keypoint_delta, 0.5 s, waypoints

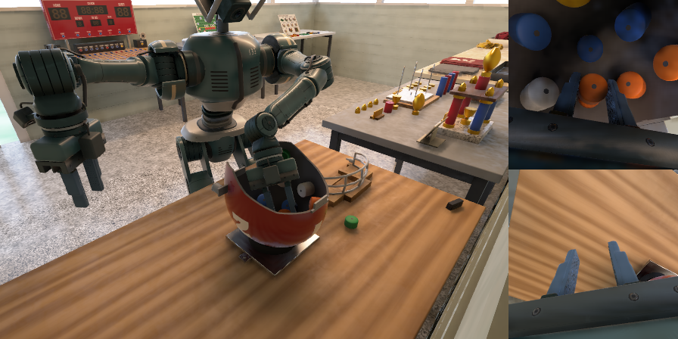R -298 300 425, -1 100 0, 8 0 100, 40. L 67 422 505, 25 79 -56, 95 -30 0, 34. Base. Camera 556, 0 51 86, 100 0 0

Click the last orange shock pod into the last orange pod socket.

R500500500 L502502490469510501533490501 B500500500
